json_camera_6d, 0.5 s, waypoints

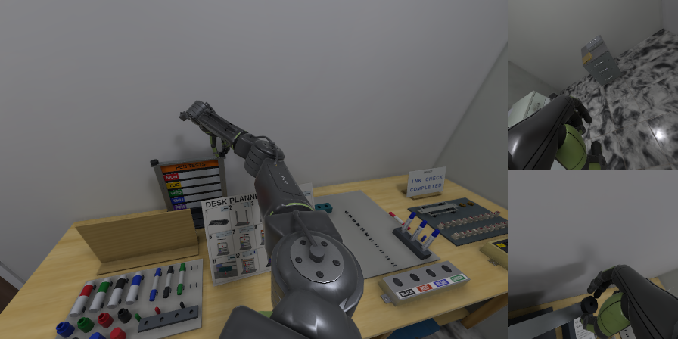R -145 -75 798, 2 85 52, 49 -46 74, 33, tips 15 22 124, 24 71 125, 6 71 126, -10 41 62, -22 39 56. L -683 492 -178, 3 85 53, 90 -25 35, 19, tips 17 -23 106, 17 -71 108, 6 -44 74, -10 -40 66, -21 -39 60. Base. Head -66 31. Camera 680, 0 -85 -52
{"right": {"position": [-0.145, -0.075, 0.798], "rotation": [-0.873, -0.243, 0.423, 0.487, -0.462, 0.741], "gripper": 0.033, "thumb": [0.015, 0.022, 0.124], "index": [0.024, 0.071, 0.125], "middle": [0.006, 0.071, 0.126], "ring": [-0.010, 0.041, 0.062], "little": [-0.022, 0.039, 0.056]}, "left": {"position": [-0.683, 0.492, -0.178], "rotation": [-0.428, -0.471, 0.771, 0.903, -0.252, 0.347], "gripper": 0.019, "thumb": [0.017, -0.023, 0.106], "index": [0.017, -0.071, 0.108], "middle": [0.006, -0.044, 0.074], "ring": [-0.010, -0.040, 0.066], "little": [-0.021, -0.039, 0.060]}, "base": [0.000, 0.000, 0.000], "head": [-1.158, 0.547]}

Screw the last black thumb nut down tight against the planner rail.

{"right": {"position": [-0.144, -0.074, 0.797], "rotation": [-0.894, 0.241, -0.377, -0.447, -0.457, 0.769], "gripper": 0.033, "thumb": [0.015, 0.022, 0.124], "index": [0.023, 0.071, 0.125], "middle": [0.007, 0.072, 0.126], "ring": [-0.010, 0.041, 0.065], "little": [-0.021, 0.038, 0.059]}, "left": {"position": [-0.682, 0.492, -0.178], "rotation": [-0.428, -0.471, 0.771, 0.903, -0.252, 0.347], "gripper": 0.020, "thumb": [0.017, -0.023, 0.106], "index": [0.017, -0.071, 0.108], "middle": [0.006, -0.044, 0.073], "ring": [-0.010, -0.041, 0.065], "little": [-0.021, -0.039, 0.060]}, "base": [0.000, 0.000, 0.000], "head": [-1.155, 0.547]}
